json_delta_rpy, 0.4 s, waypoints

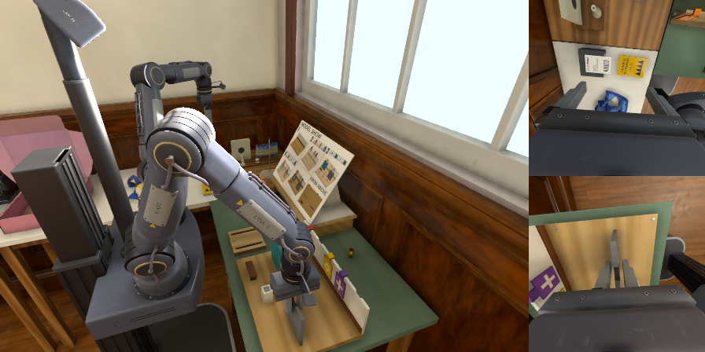R 377 -356 85, 0 1 -100, -100 0 0, 20. L 312 559 323, 0 0 -100, 0 -100 0, 110. Base. Camera 190 -758 719, 25 83 -49, 95 -31 -3

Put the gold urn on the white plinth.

{"right": {"position": {"x": 4.9, "y": 3.0, "z": 46.3}, "rotation": {"roll": 0.0, "pitch": 0.1, "yaw": 0.0}, "grip": 0.35}, "left": {"position": {"x": -0.1, "y": 0.1, "z": 0.0}}, "base": {"forward": 0.0, "left": -0.1, "turn_left": 0.0}}
